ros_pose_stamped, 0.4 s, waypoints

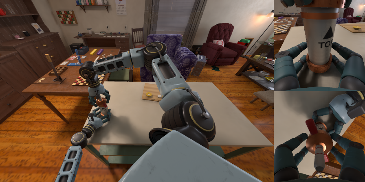R 508 -240 134, 0 0 -100, 46 89 0, 53, tips 20 -34 130, 19 34 131, -19 34 131, -19 -34 131. L 507 -237 33, 32 -93 -17, -95 -32 0, 53, tips 19 35 131, 19 -34 131, -19 -36 131, -19 36 131. Base. Head -53 42. Camera 104 -69 571, 44 -59 -68, -80 -60 0
right_pose: {position: {x: 0.5076, y: -0.2395, z: 0.1339}, orientation: {x: -0.235, y: -0.972, z: -0.001, w: 0.001}}
right_gripper: {position: 0.0525}
right_thumb: {thumb_x: 0.0195, thumb_y: -0.0343, thumb_z: 0.1302}
right_index: {index_x: 0.0186, index_y: 0.0344, index_z: 0.1306}
right_middle: {middle_x: -0.0186, middle_y: 0.0337, middle_z: 0.1308}
right_ring: {ring_x: -0.0186, ring_y: -0.0342, ring_z: 0.1307}
left_pose: {position: {x: 0.5066, y: -0.2374, z: 0.0333}, orientation: {x: 0.624, y: -0.445, z: 0.523, w: 0.374}}
left_gripper: {position: 0.0532}
left_thumb: {thumb_x: 0.0186, thumb_y: 0.0351, thumb_z: 0.1311}
left_index: {index_x: 0.0186, index_y: -0.0344, index_z: 0.1309}
left_middle: {middle_x: -0.0186, middle_y: -0.0362, middle_z: 0.1313}
left_ring: {ring_x: -0.0186, ring_y: 0.0360, ring_z: 0.1314}
base: {forward: 0.0000, left: 0.0000, turn_left: 0.000}
head: {pan: -0.933, tilt: 0.741}

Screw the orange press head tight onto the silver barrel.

right_pose: {position: {x: 0.5077, y: -0.2398, z: 0.1341}, orientation: {x: 0.132, y: -0.991, z: 0.001, w: 0.000}}
right_gripper: {position: 0.0436}
right_thumb: {thumb_x: 0.0185, thumb_y: -0.0293, thumb_z: 0.1312}
right_index: {index_x: 0.0186, index_y: 0.0294, index_z: 0.1306}
right_middle: {middle_x: -0.0186, middle_y: 0.0287, middle_z: 0.1308}
right_ring: {ring_x: -0.0186, ring_y: -0.0292, ring_z: 0.1306}
left_pose: {position: {x: 0.5065, y: -0.2373, z: 0.0333}, orientation: {x: 0.624, y: -0.445, z: 0.523, w: 0.374}}
left_gripper: {position: 0.0538}
left_thumb: {thumb_x: 0.0186, thumb_y: 0.0353, thumb_z: 0.1311}
left_index: {index_x: 0.0186, index_y: -0.0353, index_z: 0.1309}
left_middle: {middle_x: -0.0186, middle_y: 0.0039, middle_z: 0.1182}
left_ring: {ring_x: -0.0186, ring_y: -0.0047, ring_z: 0.1182}
base: {forward: -0.0002, left: -0.0001, turn_left: 0.000}
